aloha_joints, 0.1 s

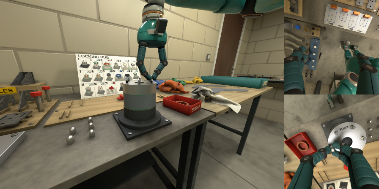R joints 97 91 -62 123 106 -93 -8, 397 -286 999, 0 -1 -100, 43 90 -1, 1, tips 0 -10 145, 12 9 146, -12 7 146. L joints 27 135 19 85 -44 113 -72, 339 402 1263, 0 0 -100, 0 -100 0, 126, tips 0 75 145, 12 -74 147, -12 -74 147. Torso joints 434. Base. Head -40 15. Camera 175 -60 1019, 74 -62 -26, -64 -77 0
[0.475, 2.356, 0.328, 1.484, -0.769, 1.979, -1.258, 1.00, 0.000, 0.075, 0.145, 0.012, -0.074, 0.147, -0.012, -0.074, 0.147, 1.699, 1.592, -1.089, 2.153, 1.847, -1.615, -0.137, 0.00, 0.000, -0.010, 0.145, 0.012, 0.009, 0.146, -0.012, 0.007, 0.146, 0.434, 0.000, 0.000, 0.000, -0.698, 0.262]

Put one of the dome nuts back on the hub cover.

[0.481, 2.357, 0.329, 1.479, -0.769, 1.985, -1.259, 1.00, 0.000, 0.075, 0.145, 0.012, -0.074, 0.147, -0.012, -0.074, 0.147, 1.733, 1.598, -1.117, 2.160, 1.856, -1.606, 0.365, 0.00, 0.000, -0.001, 0.141, 0.012, 0.003, 0.143, -0.012, 0.001, 0.143, 0.433, 0.000, 0.000, 0.000, -0.697, 0.262]
